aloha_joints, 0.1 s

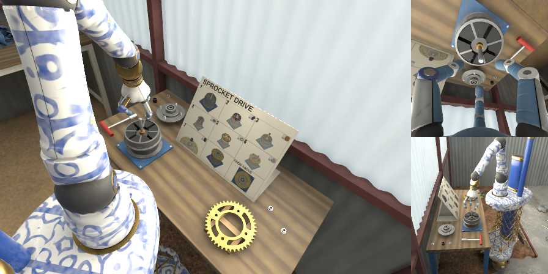R joints -21 13 -15 126 7 30 -52, 461 50 195, 21 3 -98, 60 79 15, 65, tips 0 -41 147, 35 20 147, -35 20 147. Torso joints 576. Base. Camera -161 -244 756, 69 5 -72, 15 -99 7
[-0.362, 0.225, -0.264, 2.193, 0.126, 0.521, -0.905, 0.46, 0.000, -0.041, 0.147, 0.035, 0.020, 0.147, -0.035, 0.020, 0.147, 0.576, 0.000, 0.000, 0.000]

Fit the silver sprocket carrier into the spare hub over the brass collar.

[-0.321, 0.189, -0.253, 2.250, 0.153, 0.363, -0.976, 0.47, 0.000, -0.041, 0.147, 0.036, 0.021, 0.147, -0.036, 0.021, 0.146, 0.576, 0.000, 0.000, 0.000]
